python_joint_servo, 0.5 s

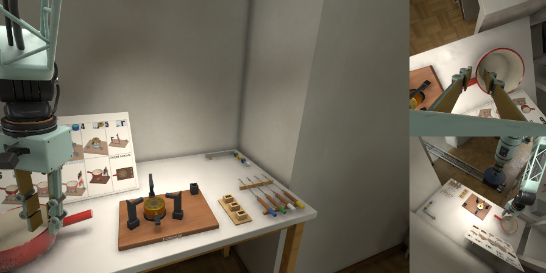R joints -21 69 56 5 51 -135, 1007 410 812, 4 9 -99, 45 89 10, 39. Torso joints 160. Camera 462 223 1200, 87 -36 -34, -37 -93 3
arm.servo_j([-0.375, 1.200, 0.983, 0.093, 0.884, -2.357])
arm.gripper.move(0.039)
torso.move(0.160)

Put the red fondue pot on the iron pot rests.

arm.servo_j([-0.375, 1.225, 0.981, 0.096, 0.856, -2.360])
